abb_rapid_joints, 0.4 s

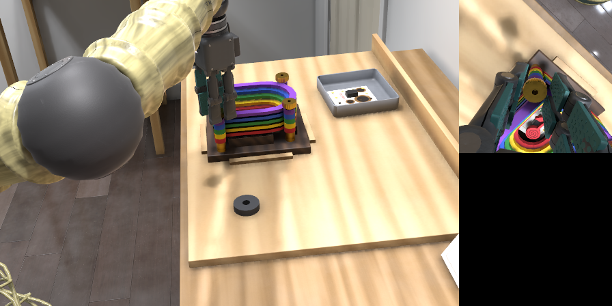R joints 130 53 63 117 -67 -86 -125, 629 -231 123, 0 0 -100, -4 100 -1, 30. Torso joints 480. Camera 277 -1131 640, 32 78 -54, 90 -42 -8
MoveAbsJ [130.2,52.7,63.3,116.7,-66.7,-86.0,-124.6], vmax, fine, tool0;
g_MoveTo 29.5;
Set_torso [479.7];

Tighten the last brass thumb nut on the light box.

MoveAbsJ [132.0,52.1,60.9,116.5,-65.8,-84.8,-103.1], vmax, fine, tool0;
g_MoveTo 12.7;
